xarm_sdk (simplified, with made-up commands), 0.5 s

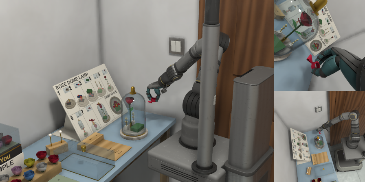R 448 -229 151, 17 -20 -97, 98 8 16, 20, tips 12 21 105, 20 52 105, 5 54 105. Base. Camera -621 1214 867, 59 -73 -35, -78 -63 -2
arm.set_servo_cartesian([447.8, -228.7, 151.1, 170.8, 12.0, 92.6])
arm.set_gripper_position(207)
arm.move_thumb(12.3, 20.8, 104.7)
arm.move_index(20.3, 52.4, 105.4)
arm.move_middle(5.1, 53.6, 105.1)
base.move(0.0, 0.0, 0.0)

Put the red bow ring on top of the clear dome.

arm.set_servo_cartesian([461.2, -152.5, 269.7, 174.0, 12.0, 95.5])
arm.set_gripper_position(46)
arm.move_thumb(14.2, 35.1, 101.2)
arm.move_index(19.4, 46.1, 103.6)
arm.move_middle(5.4, 48.4, 103.3)
